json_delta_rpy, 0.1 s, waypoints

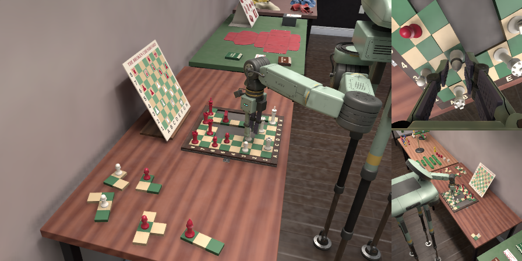R 549 138 64, 0 0 -100, -56 -83 0, 27. Base. Camera 512 1240 731, 19 -83 -53, -97 -22 1

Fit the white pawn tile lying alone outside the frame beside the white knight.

{"arm": {"position": {"x": 0.4, "y": -1.3, "z": 29.8}, "rotation": {"roll": 0.0, "pitch": 0.0, "yaw": -0.5}}, "base": {"forward": 0.0, "left": 0.1, "turn_left": 0.0}}
